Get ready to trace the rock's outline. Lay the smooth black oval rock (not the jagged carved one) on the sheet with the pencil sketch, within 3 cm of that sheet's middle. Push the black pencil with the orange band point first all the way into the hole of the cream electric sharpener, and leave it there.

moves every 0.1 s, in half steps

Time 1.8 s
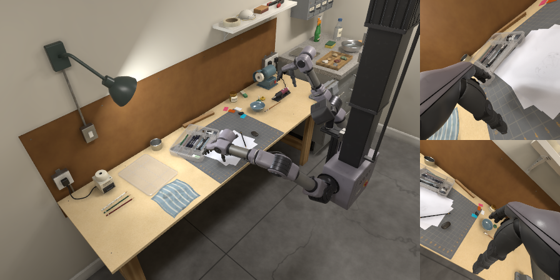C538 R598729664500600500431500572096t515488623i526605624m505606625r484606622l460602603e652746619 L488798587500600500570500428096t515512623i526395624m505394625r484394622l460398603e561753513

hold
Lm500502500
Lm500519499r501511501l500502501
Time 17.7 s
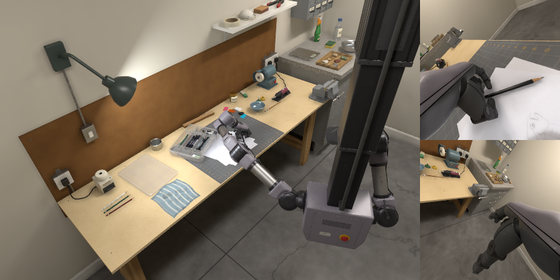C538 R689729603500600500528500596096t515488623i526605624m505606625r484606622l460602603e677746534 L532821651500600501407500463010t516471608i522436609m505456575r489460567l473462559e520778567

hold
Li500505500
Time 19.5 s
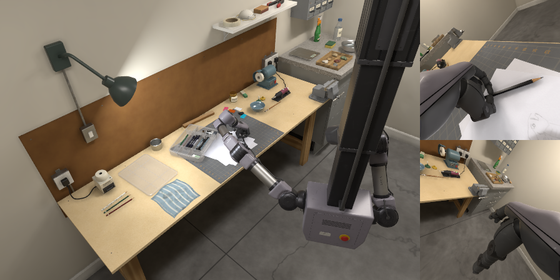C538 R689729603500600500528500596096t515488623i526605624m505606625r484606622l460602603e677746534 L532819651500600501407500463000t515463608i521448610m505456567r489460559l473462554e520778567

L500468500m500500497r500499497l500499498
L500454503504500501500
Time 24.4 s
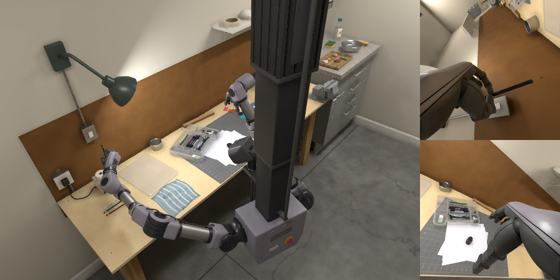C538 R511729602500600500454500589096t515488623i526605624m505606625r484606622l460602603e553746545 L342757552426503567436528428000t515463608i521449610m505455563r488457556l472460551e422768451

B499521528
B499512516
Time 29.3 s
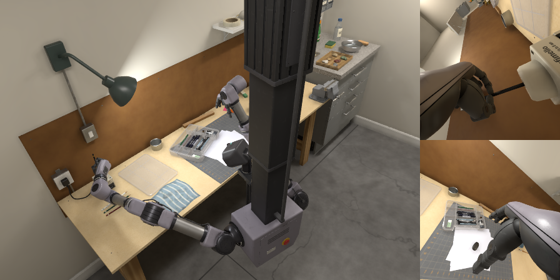C538 R502729599500600500450500587096t515488623i526605624m505606625r484606622l460602603e544746542 L325776562425505565437522426000t515463608i521449610m505455563r488457556l472460551e415774471

hold
hold
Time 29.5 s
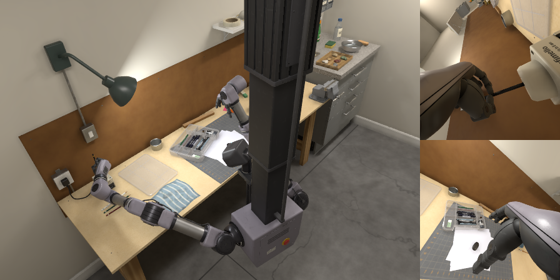C538 R502729599500600500450500587096t515488623i526605624m505606625r484606622l460602603e544746542 L325776562425505565437522426000t515464608i521449610m505455563r488457556l472460551e415774471

hold
hold
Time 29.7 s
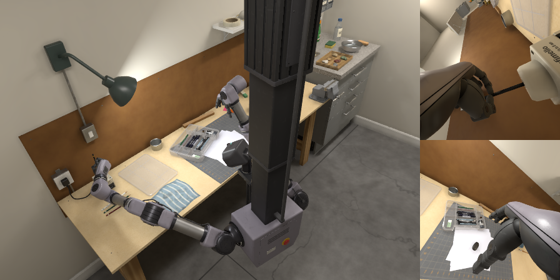C538 R502729599500600500450500587096t515488623i526605624m505606625r484606622l460602603e544746542 L325776562425505565437522426000t515464608i521449610m505455563r488457556l472460551e415774471

L500502500
hold
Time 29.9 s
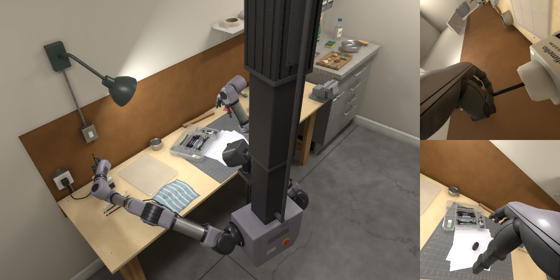C538 R502729599500600500450500587096t515488623i526605624m505606625r484606622l460602603e544746542 L325776562425505566437522426000t515464608i521449610m505455563r488457556l472460551e415774471

hold
L500502500
hold
Lt502496498i500505496
Lt501500500i500501500
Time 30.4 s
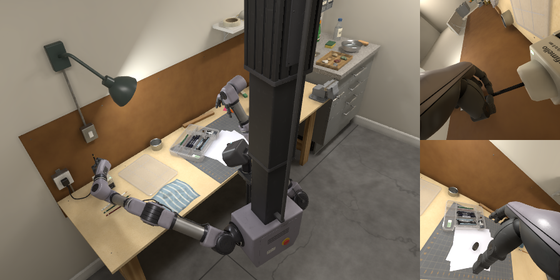C538 R502729599500600500450500587096t515488623i526605624m505606625r484606622l460602603e544746542 L325776562425505566437522426000t515464608i521449610m505455563r488457556l472460551e415774471

Lt500501500i500499500
Lt500501500
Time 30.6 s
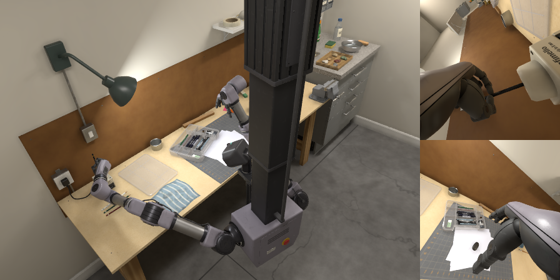C538 R502729599500600500450500587096t515488623i526605624m505606625r484606622l460602603e544746542 L325776562425505565437522426000t515464608i521448610m505455563r488457556l472460551e415774471

Lt500501500i500498500
Lt500502500
Lt500505500i501494500m500500502r500501502l500501501
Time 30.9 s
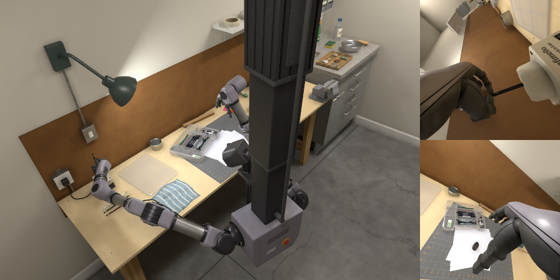C538 R502729599500600500450500587096t515488623i526605624m505606625r484606622l460602603e544746542 L325776562425505565437522426000t515465608i521447610m505455563r488457556l472460551e415775471

Lt500508500i501490499m500501506r500501505l500501504
Lt500506500i501491500r500501506l501502506
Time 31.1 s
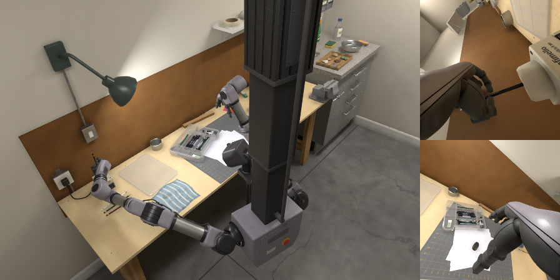C538 R502729599500600500450500587096t515488623i526605624m505606625r484606622l460602603e544746542 L325776562425505565437522426005t515469608i522442610m505456565r488458557l472461552e415775471

Lt500503500m500500506r500501505l500502506
Lt500499500i500498500m500500506r500501505l500501504
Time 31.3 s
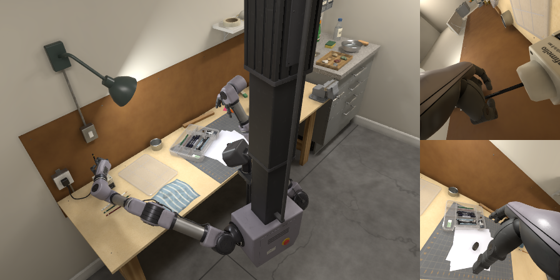C538 R502729599500600500450500587096t515488623i526605624m505606625r484606622l460602603e544746542 L325776562425505565437522426010t515472608i522437610m505456569r488459561l473462556e415775471

Lr500501504l500500503
L503500500t500502500i500497500r500501503l500500502
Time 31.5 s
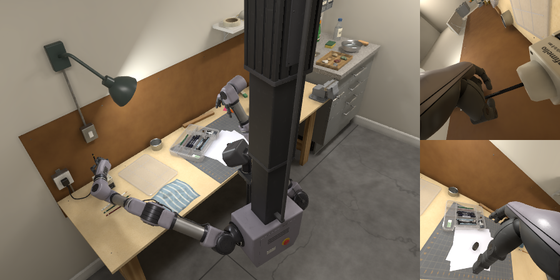C538 R502729599500600500450500587096t515488623i526605624m505606625r484606622l460602603e544746542 L325776562425505565437522426010t515471608i522437610m505456573r489460564l473462558e415774471

L505500497t500506500i500493500m500500501
L512500489t500509500i501490500r500500501
